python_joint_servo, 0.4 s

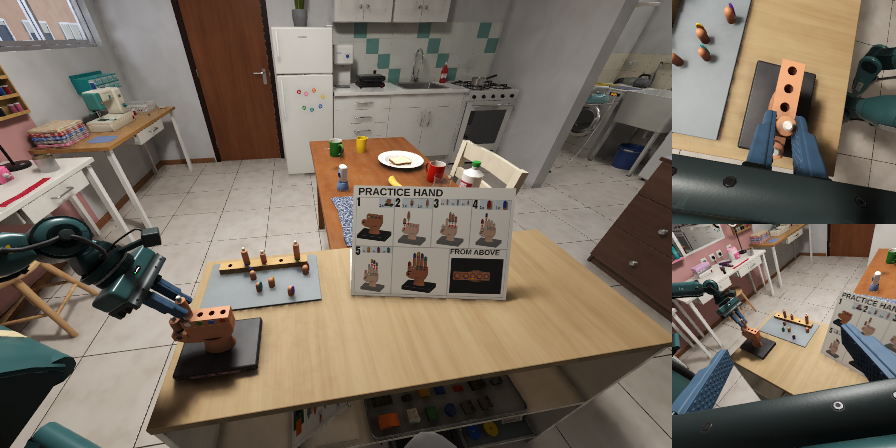R joints 54 68 2 138 -62 67 9, 299 -150 516, 42 84 -35, 90 -43 3, 110. L joints 77 108 -94 118 -65 57 -66, 311 402 168, 24 -46 -85, -89 -45 -1, 17. Torso joints 441. Base. Camera 113 27 584, 77 25 -59, 31 -95 0
right.servo_j([0.949, 1.185, 0.030, 2.411, -1.084, 1.178, 0.155])
right.gripper.move(0.110)
left.servo_j([1.344, 1.885, -1.643, 2.055, -1.127, 0.994, -1.152])
left.gripper.move(0.017)
torso.move(0.441)
base.move(0.000, 0.000, 0.000)

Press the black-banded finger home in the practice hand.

left.servo_j([1.343, 1.889, -1.644, 2.057, -1.126, 0.995, -1.155])
left.gripper.move(0.033)
